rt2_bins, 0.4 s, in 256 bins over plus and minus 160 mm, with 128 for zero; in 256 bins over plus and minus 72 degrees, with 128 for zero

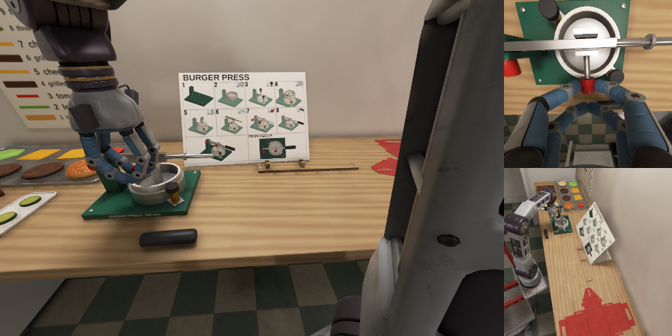R 681 271 111, 3 -1 -100, -30 -95 0, 15, tips 18 -16 146, 18 16 147, -18 6 143, -18 -6 143. Base. Head -21 31. Camera 332 158 291, 80 -31 -51, -36 -93 0

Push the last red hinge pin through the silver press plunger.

0 133 127 128 128 128 128 255 128 128 128 128 128 128 128 128 128 128 128 128 128 128 128 128 128
